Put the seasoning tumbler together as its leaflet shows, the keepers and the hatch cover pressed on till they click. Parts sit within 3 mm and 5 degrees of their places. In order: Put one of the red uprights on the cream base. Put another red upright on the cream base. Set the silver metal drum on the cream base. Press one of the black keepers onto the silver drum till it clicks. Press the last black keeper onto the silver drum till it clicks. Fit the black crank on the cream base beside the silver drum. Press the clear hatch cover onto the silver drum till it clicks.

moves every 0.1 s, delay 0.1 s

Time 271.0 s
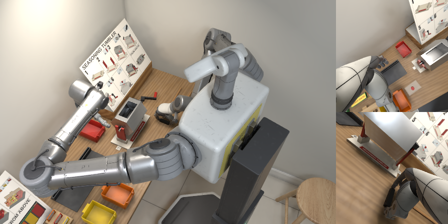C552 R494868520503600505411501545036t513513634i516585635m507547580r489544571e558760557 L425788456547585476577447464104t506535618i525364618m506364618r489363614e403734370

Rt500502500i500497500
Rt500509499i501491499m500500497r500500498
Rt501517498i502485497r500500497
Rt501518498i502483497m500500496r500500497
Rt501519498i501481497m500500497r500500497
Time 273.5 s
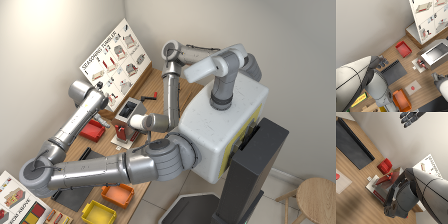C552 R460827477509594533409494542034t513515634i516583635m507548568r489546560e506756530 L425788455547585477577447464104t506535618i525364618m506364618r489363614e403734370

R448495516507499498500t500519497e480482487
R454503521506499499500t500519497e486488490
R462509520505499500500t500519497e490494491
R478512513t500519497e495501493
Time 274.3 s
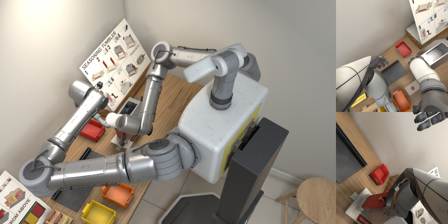C552 R438831485512590542409493541034t513515634i516583635m507548568r489546560e498752524 L425788455547585477577447464104t506535618i525364618m506364618r489363614e403734370

Rt500519497
Rt500519497
Rt500519497
Rt500519497
Rt500519497
R502499501t500519497
Rt500519497
R502499501t500519497
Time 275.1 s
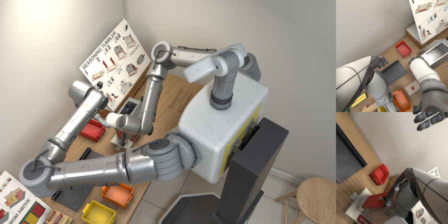C552 R438831485511590542409492541034t513515634i516583635m507548568r489546560e499752524 L425788455547585477577447464104t506535618i525364618m506364618r489363614e403734370

Rt500519497
Rt500519497
Rt500519497
R502501500t500519497
R503503501500501502500t500519497
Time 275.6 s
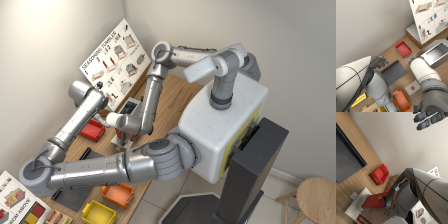C552 R438831486511590542409492541034t513515634i516583635m507548568r489546560e499752524 L425788455547585477577447464104t506535618i525364618m506364618r489363614e403734370

R504505501t500519497
R503505501t500519497
R502503502t500519497
R502501503t500519497
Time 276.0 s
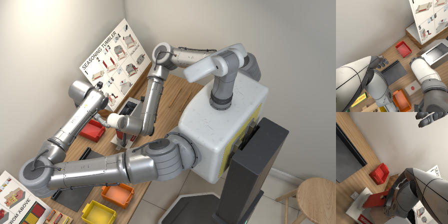C552 R439833486510590542409491541034t513515634i516583635m507548568r489546560e500754524 L425788455547585477577447464104t506535618i525364618m506364618r489363614e403734370

R502499505495500502500t499519497
R502498507487500506500t499519497
R503499509479501507500t499519497e528499532
R503500510475501506500t499519497e532499533
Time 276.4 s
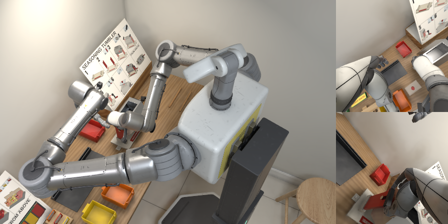C552 R439833488505596527410493543034t513515634i516583635m507548568r489546560e506754532 L425788455547585477577447464104t506535618i525364618m506364618r489363614e403734370

R503501507479501504500t499519497
R502502502486500503500t499519497
R501502498493500502500t499519497
Rt499519497
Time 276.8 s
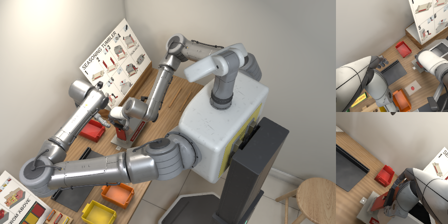C552 R439834488501600506411498545034t513515634i516583635m507548568r489546560e515755539 L425788456547585477577447464104t506535618i525364618m506364618r489363614e403734370

Rt499519497
Rt499519497
Rt499519497
R502501500t501531493i504470492m500500501r500500501
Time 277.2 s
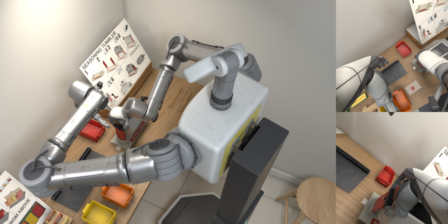C552 R439834488501600506411498545034t513515634i516583635m507548568r489546560e515755540 L425788455547585477577447464104t506535618i525364618m506364618r489363614e403734370

R502504500t503545486i506457484
R502506500t503546485i505456483
R502508500t504547484i506455482
R502509501t503546484i506454482m500500499r500500499
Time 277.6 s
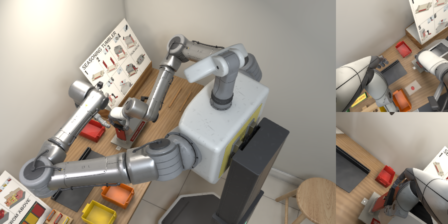C552 R439835488500600506411498545033t513517634i519583635m507548569r489546561e515756539 L426788455547585477577448464104t506535618i525364618m506364618r489363614e403734370

R502509501t503546485
R501509501t503545485
Rt505546485
Rt505546485
Rt505546485i506454483
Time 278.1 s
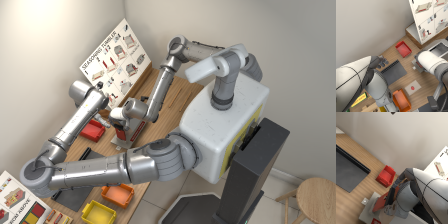C552 R439835488500600506410498544033t513517634i517583635m507548568r489546560e515756539 L426788455547585477577447464104t506535618i525364618m506364618r489363614e403734370

Rt505546485
Rt505546485
Rt505546485
R502506502t505546485
R502504502t505546485
R502501501t505546485
R502499501t505546485
R501498500t505546485
